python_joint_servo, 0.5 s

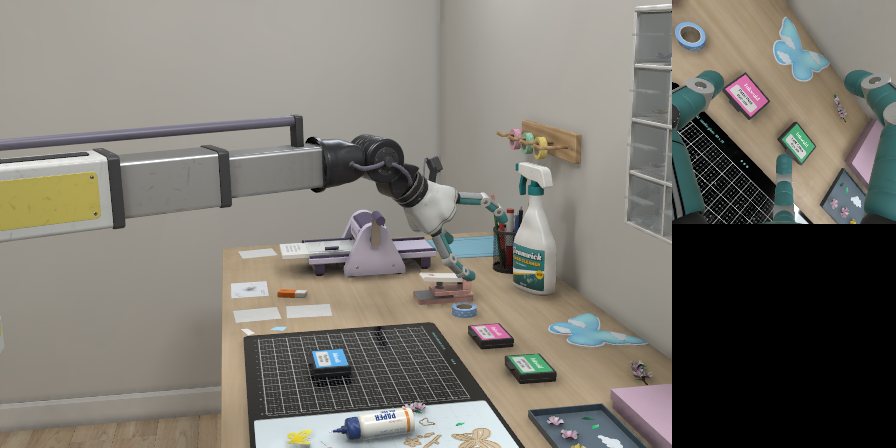R joints 70 129 129 1 -41 84, 355 -830 196, 27 -70 -66, -91 -41 6, 112, tips 0 -64 147, 55 32 147, -55 32 147. Torso joints 628. Camera -968 -439 548, 97 -12 -22, -13 -99 -3
arm.servo_j([1.222, 0.129, 0.129, 0.020, -0.717, 1.459])
arm.gripper.move(0.112)
arm.move_thumb(0.000, -0.064, 0.147)
arm.move_index(0.055, 0.032, 0.147)
arm.move_middle(-0.055, 0.032, 0.147)
torso.move(0.628)

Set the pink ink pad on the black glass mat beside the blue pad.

arm.servo_j([1.222, 0.128, 0.128, 0.020, -0.702, 1.459])
arm.move_thumb(0.000, -0.063, 0.147)
arm.move_index(0.056, 0.032, 0.147)
arm.move_middle(-0.056, 0.032, 0.147)
torso.move(0.572)
